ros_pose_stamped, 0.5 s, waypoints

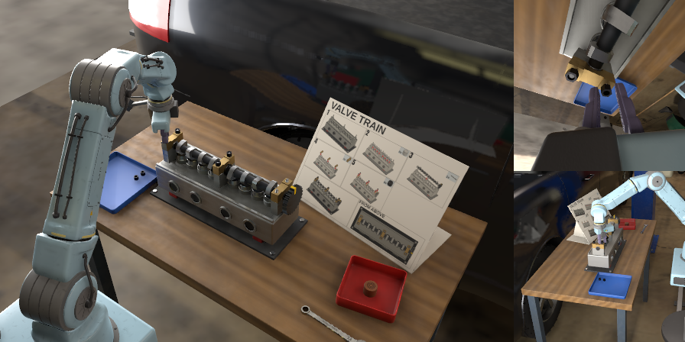R 584 209 194, 0 -1 -100, -77 -63 0, 21. Base. Camera -224 -666 1030, 63 44 -64, 57 -82 0
pose: {position: {x: 0.5843, y: 0.2086, z: 0.1944}, orientation: {x: 0.904, y: -0.428, z: 0.003, w: 0.002}}
gripper: {position: 0.0211}
base: {forward: 0.0000, left: 0.0000, turn_left: 0.000}

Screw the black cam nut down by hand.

pose: {position: {x: 0.5740, y: 0.2122, z: 0.1946}, orientation: {x: 0.993, y: 0.116, z: 0.001, w: 0.002}}
base: {forward: 0.0000, left: -0.0001, turn_left: 0.000}
